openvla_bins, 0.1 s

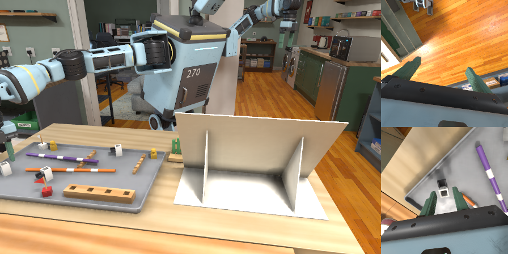R -617 111 795, -1 92 40, 59 -32 74, 39. L 523 -450 1333, -1 92 40, 68 -28 68, 110. Base. Camera 1339, 1 -92 -40

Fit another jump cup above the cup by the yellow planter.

128 132 130 128 128 128 91 128 128 128 128 128 128 255 128 128 128
